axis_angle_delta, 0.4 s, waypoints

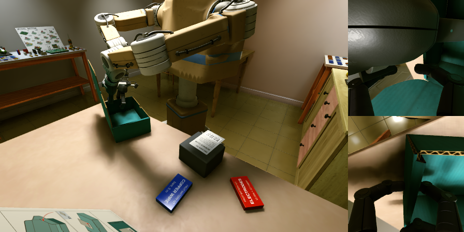R 356 -112 29, 25 8 -97, -2 100 8, 4, tips 0 -9 127, 0 12 130. L 399 -137 100, 12 -67 -73, 12 74 -66, 28, tips 0 22 130, 0 -22 130. Base. Camera 485 678 465, -43 -72 -54, -87 50 2

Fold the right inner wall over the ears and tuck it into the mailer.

right position: 0.0 -0.1 -0.1; rotation: 0.01 -0.27 -0.96 0.1; gripper: 0.0; thumb: 0.0 1.2 -0.5; index: 0.0 -2.8 -2.7
left position: -0.1 0.5 -1.5; rotation: 0.52 -0.28 -0.81 0.4; gripper: 2.9; thumb: 0.0 0.1 0.0; index: 0.0 0.0 0.0
base: 0.0 0.0 0.0
